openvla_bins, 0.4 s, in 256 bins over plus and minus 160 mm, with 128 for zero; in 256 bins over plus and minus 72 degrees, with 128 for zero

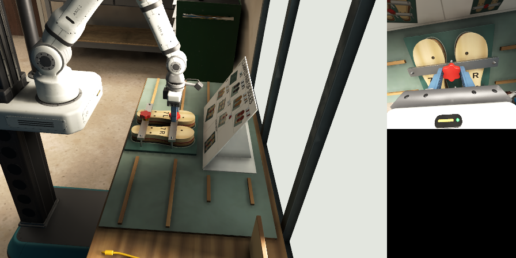R -74 -53 1313, -6 81 58, -9 57 -82, 41. Base. Camera 811, 6 -82 -57

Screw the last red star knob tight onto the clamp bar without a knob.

128 128 128 122 201 179 67 128 128 128
